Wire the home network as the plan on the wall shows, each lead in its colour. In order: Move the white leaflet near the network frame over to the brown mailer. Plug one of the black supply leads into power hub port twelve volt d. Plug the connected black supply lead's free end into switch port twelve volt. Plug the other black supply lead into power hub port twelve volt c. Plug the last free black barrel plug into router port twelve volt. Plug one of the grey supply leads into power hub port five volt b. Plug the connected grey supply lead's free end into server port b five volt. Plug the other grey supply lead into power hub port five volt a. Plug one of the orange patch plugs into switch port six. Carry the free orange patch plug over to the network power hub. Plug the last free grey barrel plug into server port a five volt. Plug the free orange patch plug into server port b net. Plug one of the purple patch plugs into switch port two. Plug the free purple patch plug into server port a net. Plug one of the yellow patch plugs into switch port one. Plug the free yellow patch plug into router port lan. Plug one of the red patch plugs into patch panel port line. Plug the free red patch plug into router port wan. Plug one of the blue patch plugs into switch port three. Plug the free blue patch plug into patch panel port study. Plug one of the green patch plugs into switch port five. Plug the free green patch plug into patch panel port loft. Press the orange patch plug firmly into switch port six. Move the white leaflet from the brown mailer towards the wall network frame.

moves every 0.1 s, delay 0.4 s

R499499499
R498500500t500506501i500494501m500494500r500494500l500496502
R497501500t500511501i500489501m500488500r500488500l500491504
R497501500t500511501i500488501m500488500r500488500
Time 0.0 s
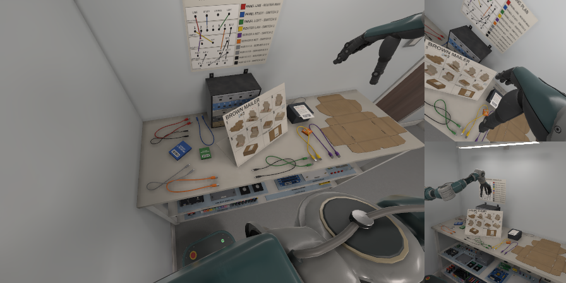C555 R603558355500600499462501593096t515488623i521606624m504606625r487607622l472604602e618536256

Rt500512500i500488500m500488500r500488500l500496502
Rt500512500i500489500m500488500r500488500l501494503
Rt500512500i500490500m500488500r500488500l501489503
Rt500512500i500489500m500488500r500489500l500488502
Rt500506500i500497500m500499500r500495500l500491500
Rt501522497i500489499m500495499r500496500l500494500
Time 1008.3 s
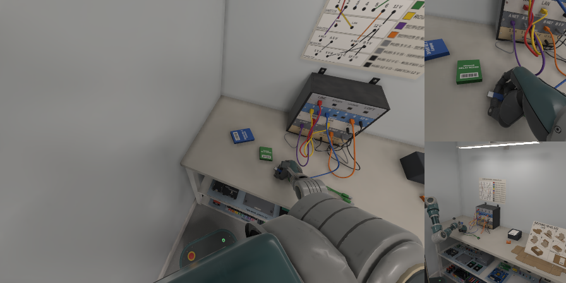C555 R572657321465589529565500576003t517534606i519558609m507545562r490543556l478542550e575613205

hold
Rt502514493i503486492
Rt501504498i501495498
Rt500499500i500501500
Rt500498500
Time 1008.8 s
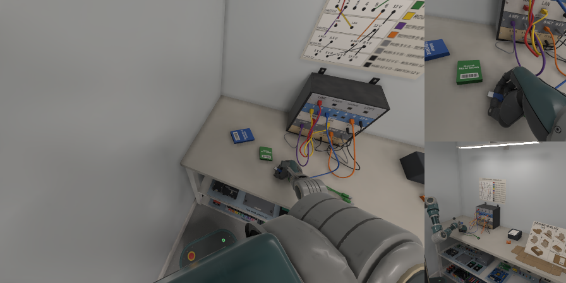C555 R572657321465589529565500576003t517534607i518557609m507545563r490543556l478542550e575613205

Rt500498500i500502500
Rt500497500i500503500
Rt500494501i499509500m500499502r500499502l500499501
Rt500492502i499510500m500499506r500498504l500499503
Rt500493501i499509500m500498507r500499503l501498506
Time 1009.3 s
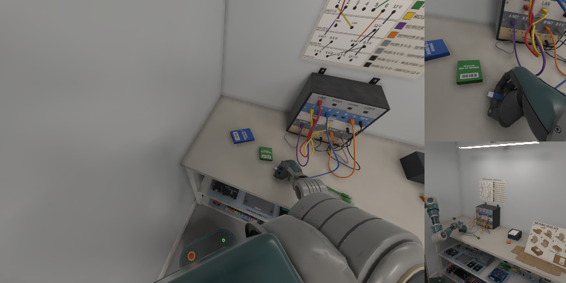C555 R572657321465589529565500576004t517532606i518558608m507545563r490543556l478542550e575613205

Rt499495500m499500506r500499506l500499504
R499501500t499500500i499500500m499501506r500499507l501499506
R499499500t500506499i501494498m500501503r500499504l501500503
R500498499501500500500t501513496i502487495m500500499r500500499l501500500
R503498497503498502500t502518493i503483492m500500497r500500497l500500497
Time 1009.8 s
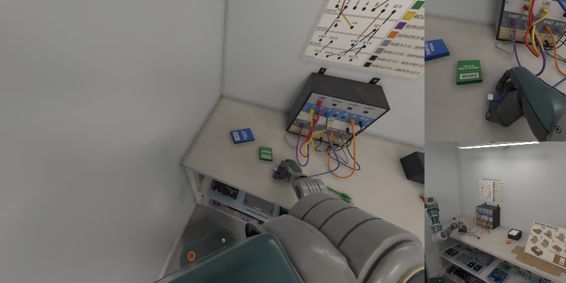C555 R572657321465589529565501576015t518526606i518568608m507543568r490541559l478540554e575613205

R507498494504497505500i502488495m500500497r500500497
R509498493505496507500t499494501i498507504m500500502r500500502l500500502
R509498493505497506500t499492502i499508504m500499503r500500502
R505499496504498504500t499491503i498509504r500500502
R501500498t500497501i500502500m500500502r500500502l500500502
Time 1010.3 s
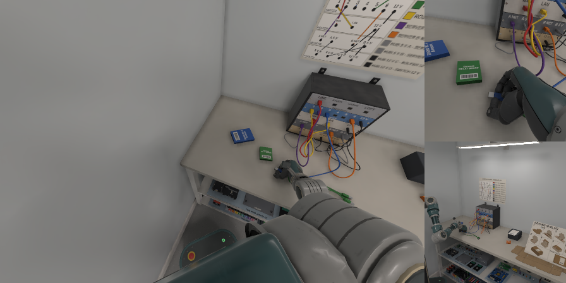C555 R572657321464588530564500576004t518533604i519560604m506544571r490540563l479539557e575611204

Rt500501500r500500502
Ri500498499m500501501r500500502
Ri500499500l501500501
R500499500500499500500
R504494499500493500500
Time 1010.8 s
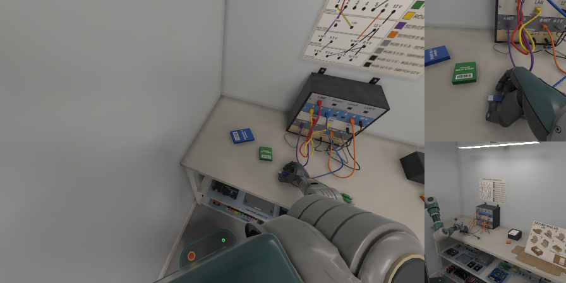C555 R576656318455583534561500579015t517526607i517568609m506543573r490540565l479539559e582603200

R508490497500487500500e542462508
R511490496500485500500e546453512
R511494495500486500500l500500499e538457514
R506497497
R501499499500497500500
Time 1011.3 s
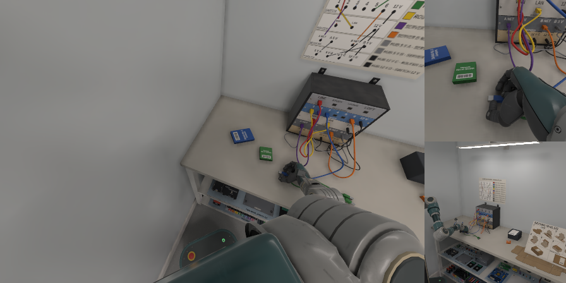C555 R576655318454583533558500581013t517528606i517567608m506544574r490540566l479539560e586600201

hold
hold
hold
R499500502500496499500t500502500i500499500e505498505
R499500503500491499500t501505498i501495498m500500499r500500499l500500499e508497510
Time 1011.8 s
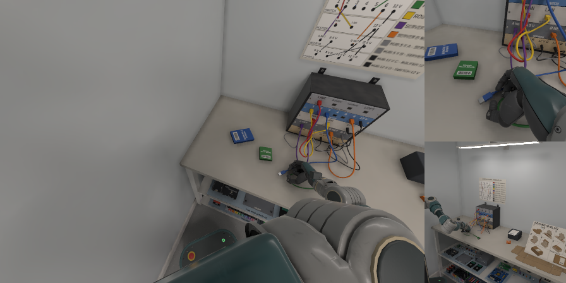C555 R580653315449583524543500590012t517528606i517566608m506544574r490540567l479539560e600584205

R499500504500486499500t500502500i500498500m500500499l500499500e511496514
R499500504499484498500t500504498i500495498l500500499e509500516
R498500504499483498500t501509496i502491496m500500497r500500497l500500498e504508514
R497500505500482498500t500499500i500499500m500500501r500501500l500500501e499516513
R497500505500482498500t500496502i499504502r500500501l500500501e497520514
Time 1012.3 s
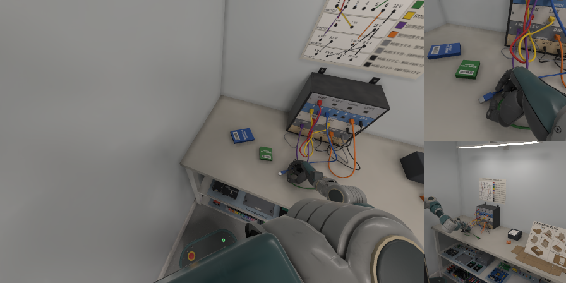C555 R580653316448583521537500593010t518530606i518565607m506544574r490540566l479539559e601584206

R498500505500482498500m500500503e496521515
R498500505500482499500e497521517
R498499505500482499500r500500501e498519519
R498500504500483498500e499516520
R498500504500483498500e502510521
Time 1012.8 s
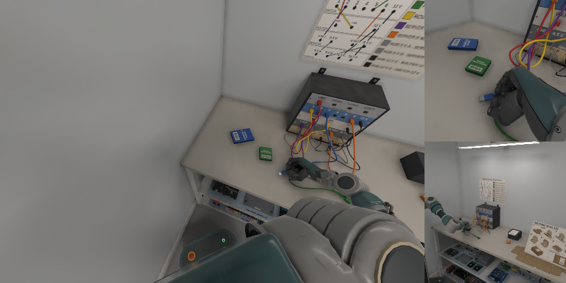C555 R580653317447585505508499600005t518533605i518561607m506543574r490540565l479539559e603588213

R498500504499486498500r499501500
R499499503499489499500
R499500501500494499500
hold
R498500500500500500500m500501499
